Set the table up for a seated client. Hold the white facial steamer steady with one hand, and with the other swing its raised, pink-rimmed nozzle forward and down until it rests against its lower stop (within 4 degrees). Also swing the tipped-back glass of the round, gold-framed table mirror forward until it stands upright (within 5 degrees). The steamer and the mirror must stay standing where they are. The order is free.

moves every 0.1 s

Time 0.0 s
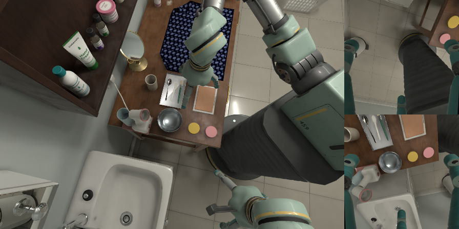C574 R524639321500600500553500415142t500418647i571541647m429541647e549579387 L549636230500600500447500584142t500582647i571459647m429459647e600589182

R502499500t500501500i499500500m501500500 L502499500
R499501500500498502500t500509500i492496500m508496500 L499500502501499501500
R495506500499495506500t500512500i490494500m510494500 L494501506503499503500
R490511501499492509500t500511500i491494500m509494500 L489502509504498505500
R487515502498490512500t500507499i491495499m509495499 L486503510505497505500
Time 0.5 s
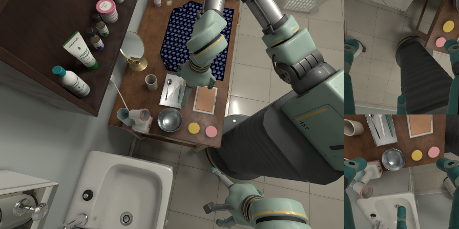C574 R520642321493600499559503419122t500431647i560534647m440534647e549581388 L546637232496600503445495583142t500582647i571459647m429459647e599591183

R485517503498489514500t500506500i491495500m509495500 L484504512506497506500
R484518502497488515500t500505500i491495500m509495500 L482505513507497507500
R484519502498487515500t500506500i490494500m510494500 L481505515507496508500
R484519502498487516500t500507500i490494500m510494500 L480505515507496508500
R484519503498487516500t500508500i490494500m510494500 L479505516508496508500
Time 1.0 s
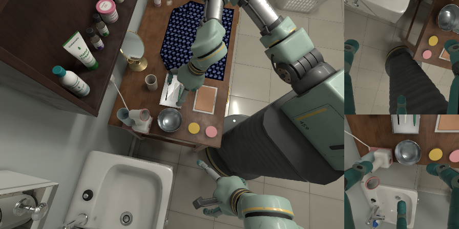C574 R512651322470595491572516432092t500441647i545526647m455526647e549591394 L536640239485598513442480579142t500582647i571459647m429459647e595598184

R483519503498487516500t500508500i496498500m504498500 L479506516508496508500
R483519503498487515500t500508500i496498500m504498500 L478506517508496508500
R483520502498487515500t500508500i497498500m503498500 L479506517508496508500
R483519502497488515500t500498500i498499500m502499500 L478505516508496508500
R484519502498488515500t500507499i486492497m514492497 L479506516508495509500
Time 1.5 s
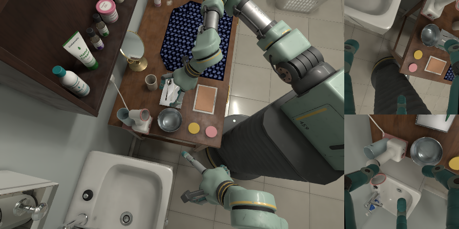C574 R502661323452585479579532447078t500449647i539523647m461523647e551610401 L525643247472593524440464571142t500582647i571459647m429459647e591607187

R484518502498488515500t500505500i499499500m501499500e511576510 L478506516508495509500
R484519503498488515500t500511499i490494498m510494498e516578505 L479506516508496509500e492526510
R484519503497488515500t500501500i506503501m494503501e523573505 L478505516508496508500
R484520504498488516500 L479506517508496508500
R483520504498487516500i507504501 L479506517508496508500
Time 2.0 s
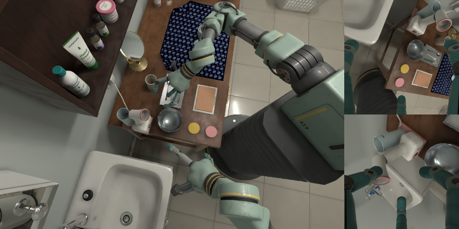C574 R493670324438571465578549461070t500456646i537521647m463521647e559643405 L513646255459585533441447561142t500582647i571459647m429459647e587618190

R482520504498487516500 L479507517508496509500
R482520503498487516500 L478506516508496509500
R483520503498488515500 L478506516508496509500
R483519503497488515500 L478506517508496508500
R483518503497488515500 L478506516508495508500
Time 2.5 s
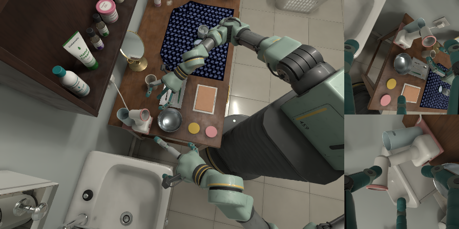C574 R484679325432554450571566475073t500455646i539522647m461522647e572661404 L502649263446574540445433550142t500582647i571459647m429459647e585628196

R484518502497489514500 L479506517508495508500
R485517502498489514500 L479506516508496509500
R486515502498490512500 L480506516507496508500
R488513502498491511500e495491503 L481505514507496507500
R490510501499493509500 L485503512506497506500
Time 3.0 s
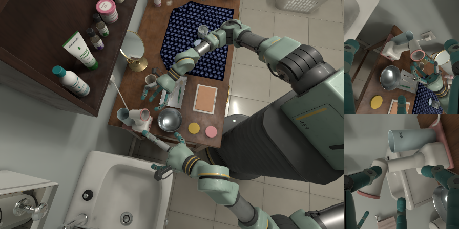C574 R477687325433539437560578484073t500455646i539522647m461522647e575665403 L491652271435562544451422538142t500582647i571459647m429459647e583638203

R492508502499494508500 L489503509504498505500
R495504501 L494501506502498504500
L498500502501499502500
R501499500500500501500 L501498500
hold
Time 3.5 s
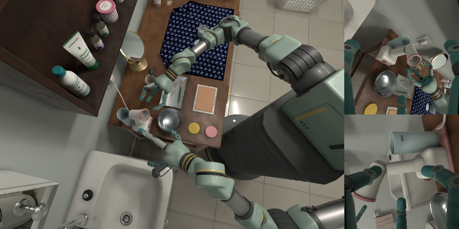C574 R475689326433534434556581485073t500455646i539522647m461522647e572661404 L488653273432558545453419535142t500582647i571459647m429459647e582641206

hold
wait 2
R502497499
R503496498 L503497500
R504496498
hold
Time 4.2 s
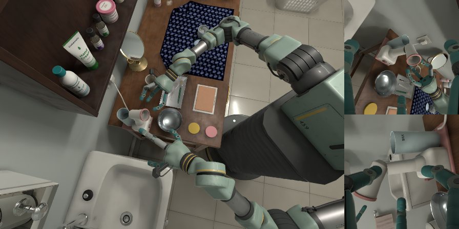C574 R475688326433534434556582485073t500455646i539522647m461522647e573661404 L489652273432558545453419535142t500582647i571459647m429459647e582641206

hold
hold
R496503494 L498500502502499501500
R490508489 L494501505503499503500
R484513484 L491503507504498504500
R482515482500499500500 L490503507504498504500
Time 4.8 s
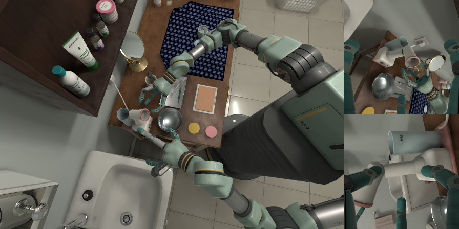C574 R472692322433534434556582485073t500455646i539522647m461522647e569664401 L486653274430555546455417532142t500582647i571459647m429459647e582643208

R481515480 L489503508504498504500
R481512480t500504500i496498500m504498500 L487504509505497505500e497508515
R482509480t500505500 L486504511505497506500e497507516
R484506481t500505500i496498500m504498500 L486504511505497506500e497505515
R487504484t500505500i496498500m504498500 L487504510505498505500e497502514
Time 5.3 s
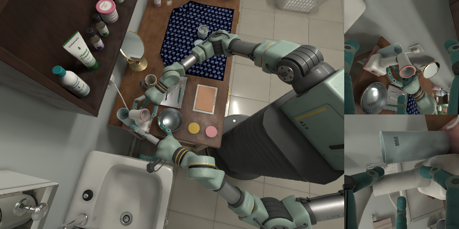C574 R462698313434534433556581486065t500460646i536521647m465520647e560670391 L479655279424546546460411524142t500582647i571459647m429459647e581647214

R491503488t500505500i496497500m504498500 L488505509505498505500
R495500493t500505500i495497500m505497500 L488505507506498505500
Rt500505500i495497500m505497500 L488505508505498505500
Rt500505500i495498500m505497500 L489505505505498505500
Rt500499500i495498500m501499500 L491505504504499504500
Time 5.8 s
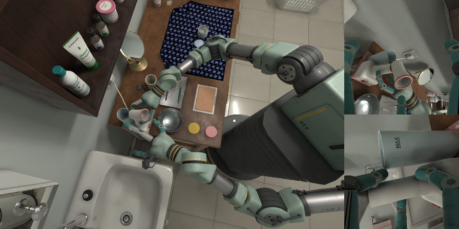C574 R459699310434534433556581486051t500467647i529517647m470517647e558671387 L473658283420537548467407516142t500582647i571459647m429459647e581650221

Rt500499500i495497500 L493506501503499504500
Rt500498500i495497500 L493505502503500503500
Ri495497499m500500499 L495503501503500503500
Ri494498499 L497502500
Ri497499500 L499501500502500502500
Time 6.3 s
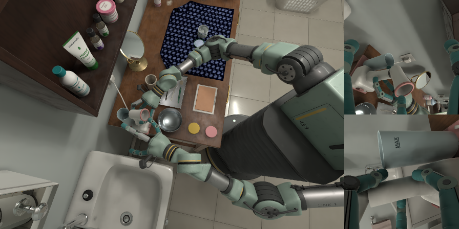C574 R459699310434534433556581486049t500466646i525513647m469517647e558671388 L469661283418531549471405511142t500582647i571459647m429459647e581652225

Rt500505499i493497497m507496498 L499501500
Rt500510497i487494494m514492496 L500500500
Rt500513496i482491492m518490494
Ri484493493
Rt500506498i486496495m517491494 L503498500
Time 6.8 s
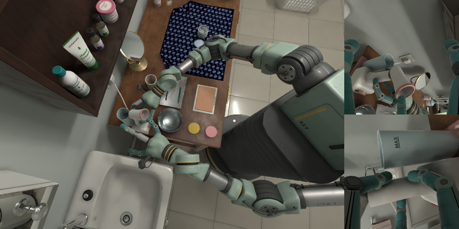C574 R459699310434534433556581486038t500474644i521507644m471516646e558671387 L468661283418529549472405510142t500582647i571459647m429459647e580653226

Ri487499495
Rm517490493
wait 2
Ri487500496
L504498500
R503497500i486501496m517489493
L504498500
hold
Ri486501495
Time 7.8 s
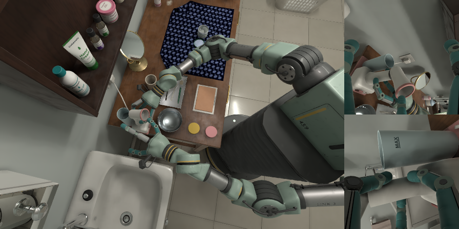C574 R459699310434534433556581486038t500474644i520508644m471516646e558671388 L468661284418529549472405510142t500582647i571459647m429459647e581653226

Ri486502495
R502497499
Rm516489493
Ri485502495 Le498493499
Le497490496
Ri485503495 L501498500
L498501501e496490505
L495503503e495490512
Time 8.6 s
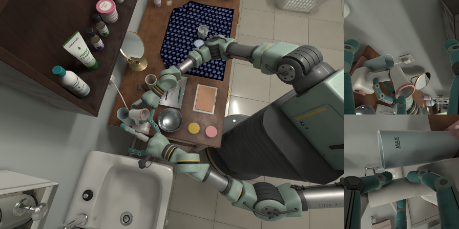C574 R459699310434534433556582486038t500474644i520508644m471516646e558671388 L467662284418529549472405510142t500582647i571459647m429459647e580650225

Rm516488493 L495503503500499500500
Ri485504496 L497502502
L501503500
R503497499 L504506499
Rm517487493 L506509500
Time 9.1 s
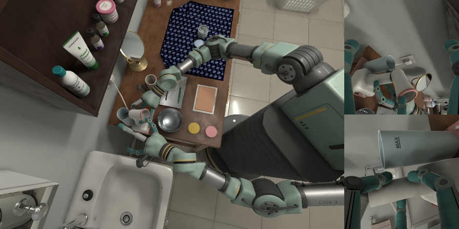C574 R459699310434534433556582486038t500474644i521508645m471516646e558671388 L465664284418530549471405510142t500582647i571459647m427459646e579649227

L506510500m503500501
L505511500
Rt500504499i485505496 L505513500m503500501
L504514499
L503514499m503501502
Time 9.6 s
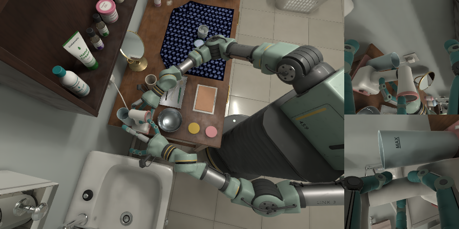C574 R459699310434534433556582486038t500474645i521508645m471516646e558671388 L467670284418530549471405510142t500582647i571459647m428458646e580652227

L501514500m503501502
L500513501m504501502
L500512501m505502502
L500510501m505503502
L500508501m505504502
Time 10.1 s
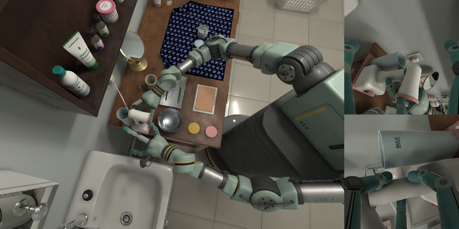C574 R459699310434534433556582486038t500474645i520508645m471516646e558671388 L466677284418530549471405510142t500582647i571459647m428457646e581654230

L500507502m504504502
Rm517487492 L500507503500500501500m504505502e496492513
L500506501e495489511
L500503499500499501500e496490508
Rm518486492 Lm505504502e498496506
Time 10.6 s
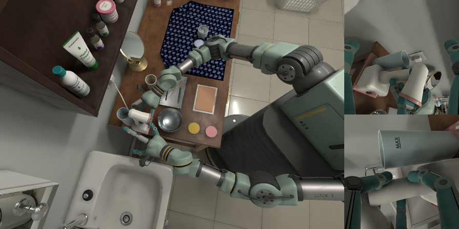C574 R459699310434534434556582486038t500474645i521508645m471516646e558671388 L464681285419530550471405510142t500582647i571459647m428459646e579651234

Rm517487492
hold
Lm506503503
Ri486505496 L505496498499499501500
L510494493498501500500m507503503
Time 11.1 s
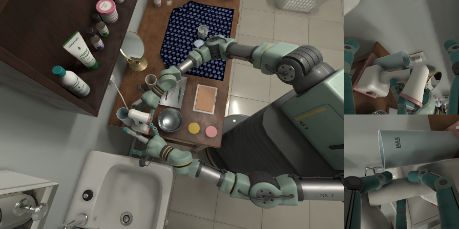C574 R459699310434534434556582486038t500474645i521508645m471516646e558672388 L464681285419530550471405510142t500582647i571459647m428459646e579651233

Rt500503499i492500498m512491496 L518491487496504498500
Rt500501500i498501500m503498499 L526485482494508496500
Rt500499500i501501500m499500500 L533479481492511494500m498499499
R503497500t500498500i502502500m498501500 L535474484492512493500m496497498
R503497500t500496500i503502500m497501500 L533472488492512494500m496497498
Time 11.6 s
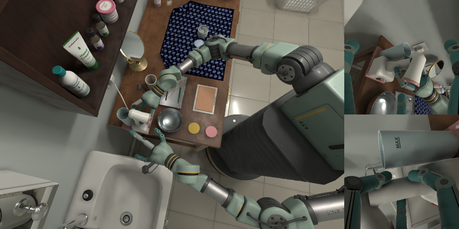C574 R459699310434534433556582486042t500473645i522509645m469517647e558671388 L474675278427540556467408523142t500582647i571459647m432461648e580642213

Rt500494500i506505500m496502500 L528474492493510495500m497498499
R504498501t500483501i517513501m489507500 L522479494494508496500
R508497505t500486501i514511501m492505500 L514487497497505497500
R513494511i510508501m496503500
R520490519
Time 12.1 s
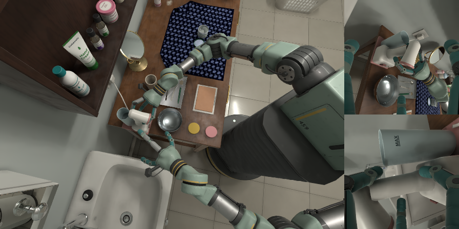C574 R462698312434534433556581486072t500456646i538520646m460522647e560670390 L482668275436548560465412533142t500582647i571459647m429459647e581633204

R525486524t500505500i495499500m505498500
R527482528501501500500t500505500i495498500e519474530
R526480531502501501500e520472529 L503498500
R523480535505502501500t500504500i496498500m504497500
R519484539508503502500t500504500i496498500m504497500
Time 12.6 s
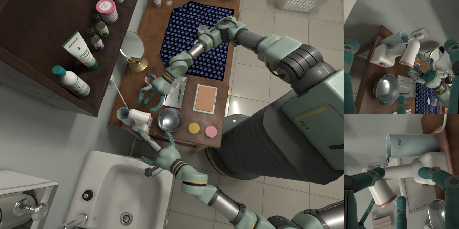C574 R472691326433536435556582487062t500461646i533519646m465520647e570660404 L482668275436548560465412533142t500582647i571459647m429459647e581633204

R514489545511505502500t500504500i496498500m504497500
R509495551514506503500t500504500i496497500m505498500
R506498555515507503500t500504500i496497500m505498500
R505499555516507504500t500504500i496498500m505498500
R505499555517507504500t500504500i496498500m504497500
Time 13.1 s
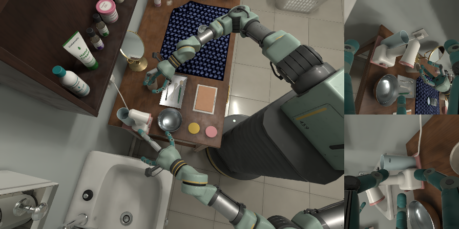C574 R476689350426545450551586500048t500468646i527516646m472516647e582654412 L482668275436548560465412533142t500582647i571459647m429459647e581634204

R505499555517507504500t500504500i496498500m504497500
R504500555517508503500t500504500i496498500m504497500
R504500555516508503500t500504500i496498500m504498500e519503503
R504500555516508504500t500504500i496498500m505498500e519511499
R505500553516507504500t500504500i496498500m505498500e518513498
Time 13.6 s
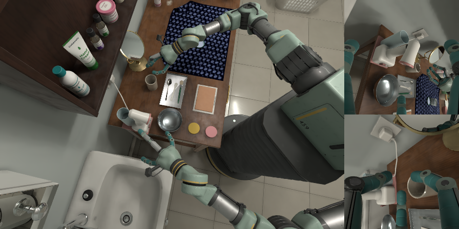C574 R477690376418551472548586518035t500474646i522513646m478513647e593654414 L482668275436548560465412533142t500582647i571459647m429459647e581634204

R505499550515507503500t500504500i496497500m504497500e515512497
R504499546514506503500t500504500i496497500m504497500e511513496
R503499540512506503500t500504500i496497500m504497500e508509497
R503500533511505502500t500504500i496498500m505497500e505505499
R503499527508504502500t500504501i496498500m505497500
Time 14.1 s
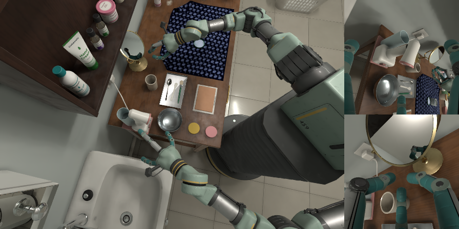C574 R478691398414551491546583531021t500481646i516509647m484509647e599658413 L482668275436548560465412533142t500582647i571459647m429459647e581634204

R503499520506503501500t500504501i496498500m505497500
R502499512t500505500i496498500m505497500
R502498504502501501500t500506500i496497500m505497500
Rt500506500i495497500m505497500
Rt500505500i495497500m505497500
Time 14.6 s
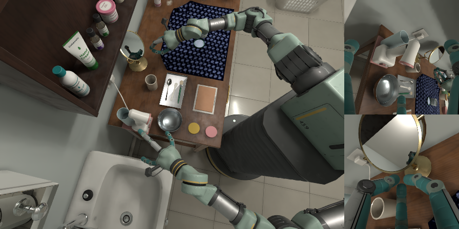C574 R479691403413550496546582535006t500489647i510506647m492505647e600658413 L482668275436548560465412533142t500582647i571459647m429459647e581634204

Rt500506500i495497500m505497500
Rt500506500i495497500
R501498500t500504498i495497497m506497497
R501499500t500506497i493496496m507496496
R500499500 L501499500
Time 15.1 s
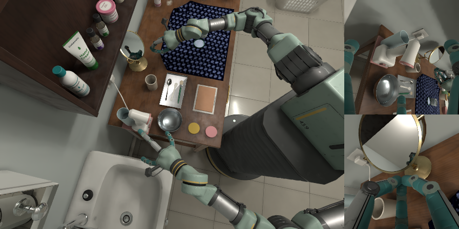C574 R479691403413550496546582535000t500492647i507504647m494503648e600659413 L482668275436548560465412533142t500582647i571459647m429459647e581634204

Ri493496497m507496496
hold
hold
R495502498
R489506497
R483509497
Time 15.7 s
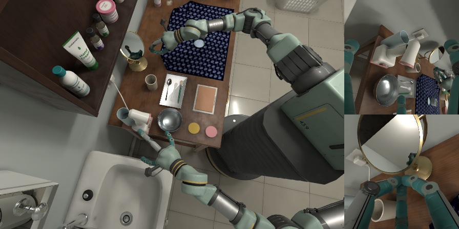C574 R477692403413550496546582535000t500493647i507503648m494503648e598659412 L482668275436548560465412533142t500582647i571459647m429459647e581634205

R482511498
R483511499m506497496 L502498500
R486510500t500505497i494496496
R487511501
R487514502
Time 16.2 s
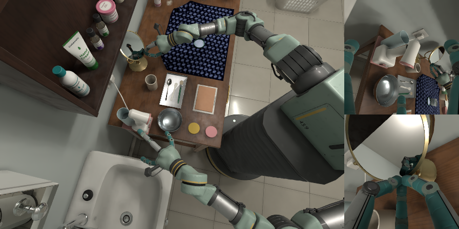C574 R468698403413550496546582535000t500493647i507503647m494504648e590661410 L482668275436548560465412533142t500582647i571459647m429459647e581634205

R487514502
R487512503
R488510502
R489508503
R489505502
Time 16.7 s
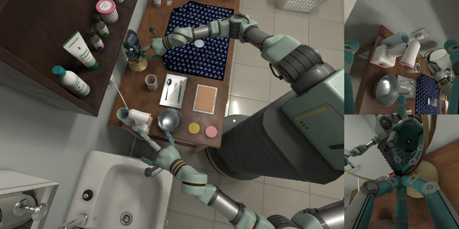C574 R462705404413550496546582535000t500493647i507503647m494504648e583662408 L482668275436548560465412533142t500582647i571459647m429459647e581634205

R490503502
R492502502t500508495i489494493m511494493
R493500501t500513493i484490489m517490489
R495500501t500515492i482489487m519489487
R496499501i482490488
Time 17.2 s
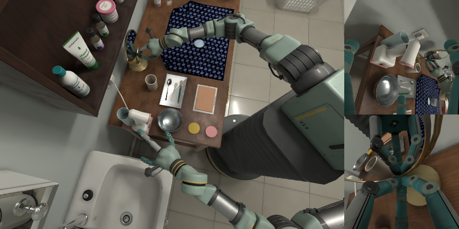C574 R457707405413550496546582535000t500493646i506503647m495503647e577660407 L482668275436548560465412533142t500582647i571459647m429459647e581634204

hold
R500498500
Rt500508496i490494494m511494493
Rt500503498i495497497m505497497
hold
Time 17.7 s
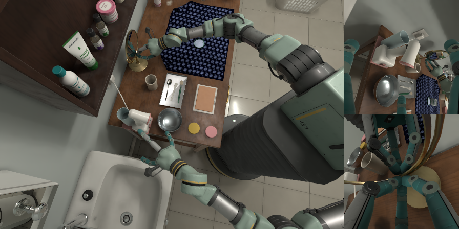C574 R456707405413550496546582535000t500493647i506504647m494504647e576660407 L482668275436548560465412533142t500582647i571459647m429459647e581634204

R503497499i495496497
R510496497
R519494495t500504498m505497497
R529491493t500495500i503501499m498502499
R534487493t500480501i517509501m483510501e530502508
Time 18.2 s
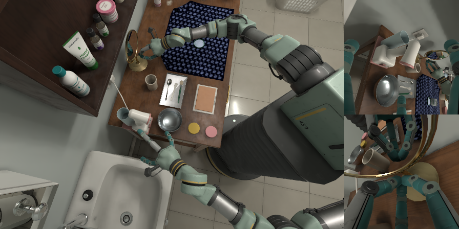C574 R462706404413550496546582535000t500491647i507503647m493504647e583662408 L482668275436548560465412533142t500582647i571459647m429459647e581634204

R536483495t500474500i526515500m474516500e532499509
R535481496t500476500i523514500m476514500e532497508
R535481496t500486499m486508499e532499506
R534481496t500494499e531497505
R533481497i502501500e530499503
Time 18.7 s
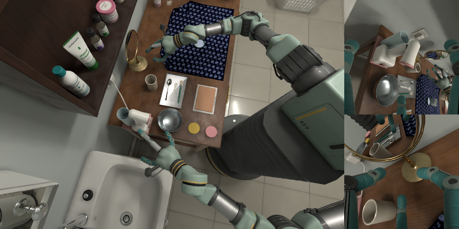C574 R478698402413550496546582535060t500462647i533519647m468519647e599662411 L482668275436548560465412533142t500582647i571459647m429459647e581634205

R531481498e528504500
R527484498t500501501i499500500m500499500e524506498
R522487498e518507497
R514491498t500501500e510504498
Re503503498
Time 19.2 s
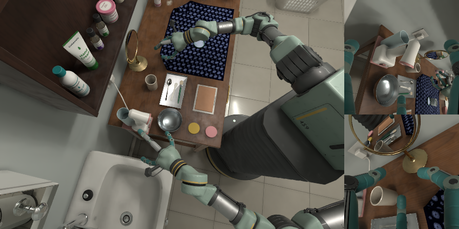C574 R489692401413550496546582535060t500462647i533519647m467519647e610664411 L482668275436548560465412533142t500582647i571459647m429459647e581634205

hold
hold
R501499500
hold
hold
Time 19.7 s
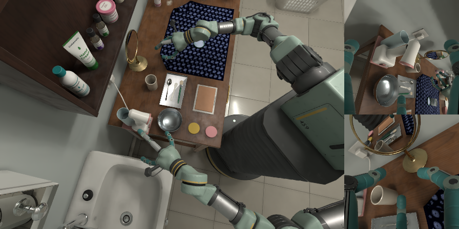C574 R489692401413550496546582535059t500463646i533519647m467519647e611664410 L482668275436548560465412533142t500582647i571459647m429459647e581634205

hold
hold
hold
hold
hold
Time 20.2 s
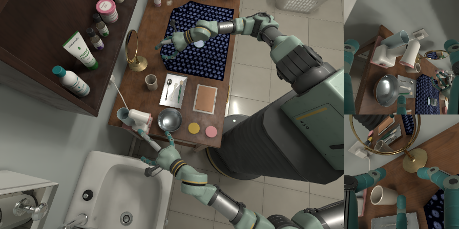C574 R489692401413550496546582535059t500463646i533519647m467519647e611664410 L482668275436548560465412533142t500582647i571459647m429459647e581634205

done
